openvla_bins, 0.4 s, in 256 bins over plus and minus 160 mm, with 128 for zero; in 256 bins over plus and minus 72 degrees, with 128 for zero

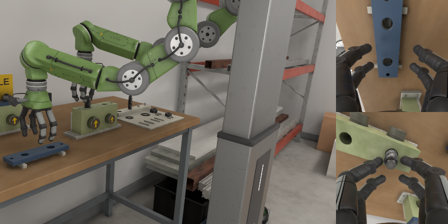R -338 -58 1231, -9 96 25, -22 22 -95, 28, tips 18 -22 147, 18 22 147, -18 20 146, -18 -20 146. L -421 74 993, -8 96 25, -82 -21 54, 70, tips 18 44 147, 18 -42 147, -18 -42 147, -18 43 147. Base. Camera 426, 9 -96 -25

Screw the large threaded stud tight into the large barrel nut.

131 131 118 136 44 106 56 128 128 128 128 128 128 128 128 128 128 128 128 128 128 128 128 128 128 142 128 128 128 128 128 128 128 128 128 128 128 128 128 128 128
